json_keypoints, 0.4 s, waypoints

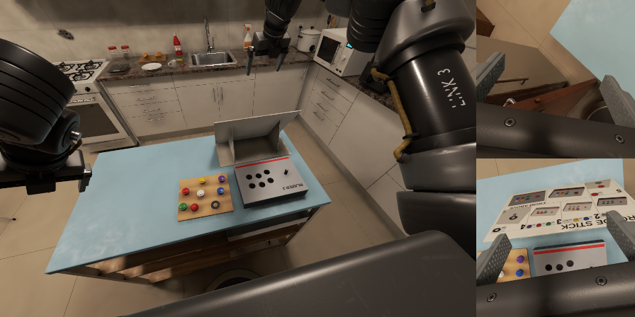R 736 -248 456, 37 3 -93, 9 -100 1, 110. L 382 353 382, 5 62 -78, 41 -73 -55, 110. Base. Camera 126 -18 682, 64 -14 -75, -22 -98 0
{"right": {"points": [691.7, -251.6, 567.7, 730.6, -183.6, 455.9, 742.2, -313.1, 456.8]}, "left": {"points": [375.9, 278.7, 475.7, 408.4, 305.8, 345.9, 355.3, 400.4, 417.4]}, "base": [0.0, 0.0, 0.000]}

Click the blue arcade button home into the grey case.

{"right": {"points": [611.3, -183.8, 458.4, 654.2, -135.0, 350.6, 670.5, -209.4, 350.3]}, "left": {"points": [375.5, 279.8, 475.2, 408.0, 306.7, 345.4, 355.0, 401.5, 416.9]}}
